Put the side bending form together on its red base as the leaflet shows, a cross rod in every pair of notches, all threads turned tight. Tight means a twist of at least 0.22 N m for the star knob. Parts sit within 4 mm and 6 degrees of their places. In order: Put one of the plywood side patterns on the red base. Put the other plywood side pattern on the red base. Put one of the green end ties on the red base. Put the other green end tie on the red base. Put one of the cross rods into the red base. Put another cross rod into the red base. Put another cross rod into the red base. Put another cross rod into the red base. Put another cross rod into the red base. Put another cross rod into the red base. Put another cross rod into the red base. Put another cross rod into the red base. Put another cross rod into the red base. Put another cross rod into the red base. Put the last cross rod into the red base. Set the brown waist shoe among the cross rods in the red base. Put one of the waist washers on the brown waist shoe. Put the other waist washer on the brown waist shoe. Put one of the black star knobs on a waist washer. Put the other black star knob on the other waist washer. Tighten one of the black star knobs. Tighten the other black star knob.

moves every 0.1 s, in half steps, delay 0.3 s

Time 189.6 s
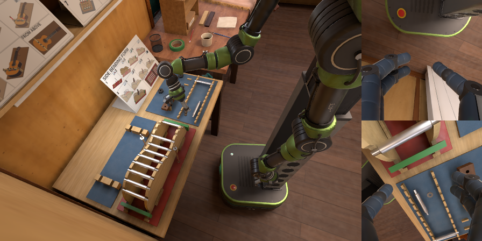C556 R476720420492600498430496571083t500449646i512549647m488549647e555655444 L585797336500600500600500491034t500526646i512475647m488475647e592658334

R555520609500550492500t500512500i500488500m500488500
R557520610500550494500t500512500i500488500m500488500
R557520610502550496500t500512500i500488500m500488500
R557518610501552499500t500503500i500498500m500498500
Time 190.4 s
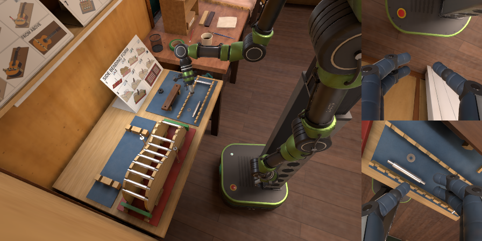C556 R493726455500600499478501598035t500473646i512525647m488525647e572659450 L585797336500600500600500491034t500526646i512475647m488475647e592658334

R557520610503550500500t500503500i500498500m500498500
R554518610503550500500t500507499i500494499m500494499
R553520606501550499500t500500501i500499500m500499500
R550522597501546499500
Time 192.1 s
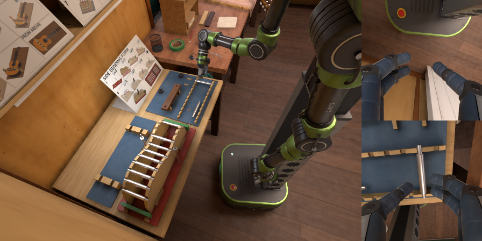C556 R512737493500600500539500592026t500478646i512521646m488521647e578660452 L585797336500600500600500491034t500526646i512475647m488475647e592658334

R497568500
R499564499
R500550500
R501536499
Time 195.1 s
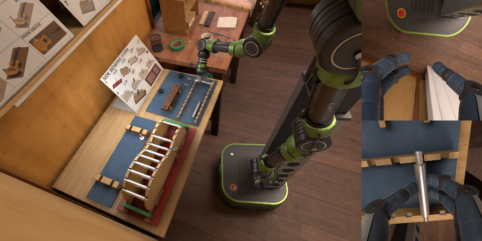C556 R510751493500600500540500592009t500487644i512514646m488514646e575659455 L585797336500600500600500491034t500526646i512475647m488475647e592658334

R442454377
R437456371
R437456368
R437456368
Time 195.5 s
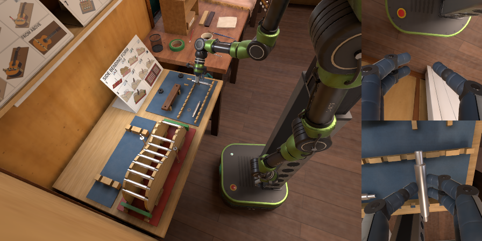C556 R504743480500600500539500592009t500487644i512514646m488514646e579660450 L585797336500600500600500491034t500526646i512475647m488475647e592658334

R437456368
R436456367
R436456367499498501500
R434456368
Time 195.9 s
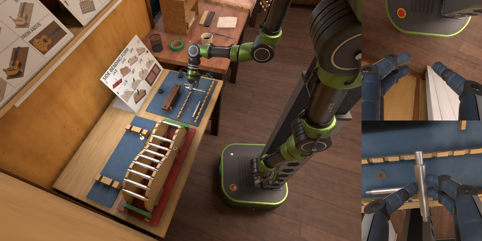C556 R494736460500600501539499592009t500487644i512514646m488514646e579660448 L585797336500600500600500491034t500526646i512475647m488475647e592658334

R436456367
R434456368
R437456368
R437456368
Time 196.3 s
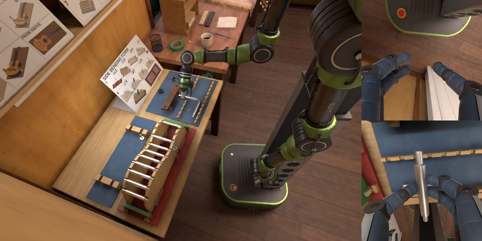C556 R484729439500600501538499592009t500487644i512514646m488514646e574660447 L585797336500600500600500491034t500526646i512475647m488475647e592658334

R437454368
R437456368499498501500
R438456372
R442458380
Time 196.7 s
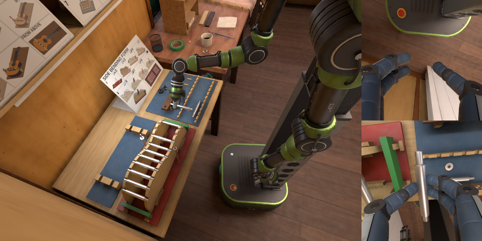C556 R473723418500600501538499593009t500487644i512514646m488514646e564658444 L585797336500600500600500491034t500526646i512475647m488475647e592658334

R454470404
R468482432
R484492461
hold
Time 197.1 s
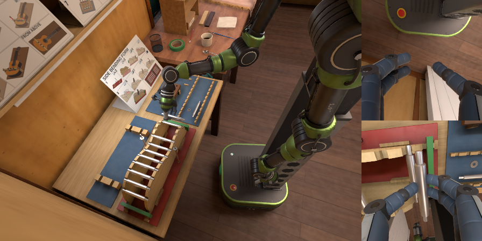C556 R463716398500600501537499593009t500487644i512514646m488514646e552654437 L585797336500600500600500491034t500526646i512475647m488475647e592658334

hold
Rt500519491i500480491m500479490
R503498500499500501500
hold
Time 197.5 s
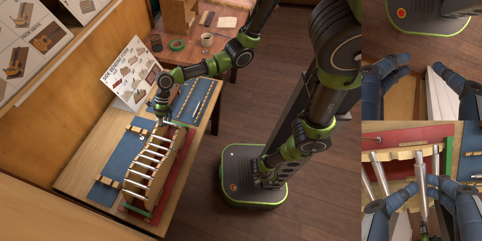C556 R460715392500600501537500593009t500487644i512514646m488514646e549652435 L585797336500600500600500491034t500526646i512475647m488475647e592658334

hold
R499504501499500499500
R499512501
R496520501499500496500
R499526501
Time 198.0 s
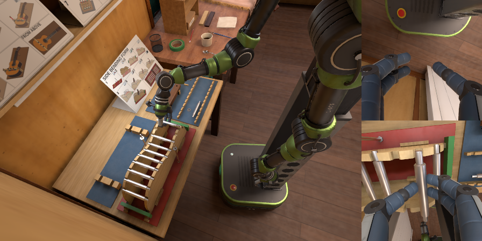C556 R460715392499600500537500593009t500487644i512514646m488514646e549653435 L585797336500600500600500491034t500526646i512475647m488475647e592658334

R499528501
R501526501
R500524500
R503520500t500514494i500485494m500484493
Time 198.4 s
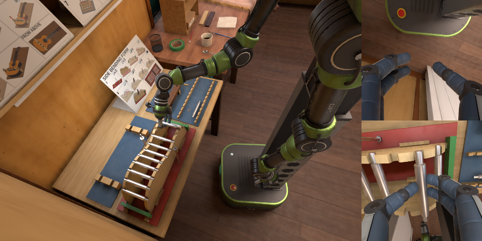C556 R459719392502600499537500593009t500487644i512514646m488514646e547652435 L585797336500600500600500491034t500526646i512475647m488475647e592658334

R503514500t500505498i500495498m500494498
Rt500499500i500501500m500501500
Rt500498500i500502500m500502500
Rt500497500i500503500m500503500
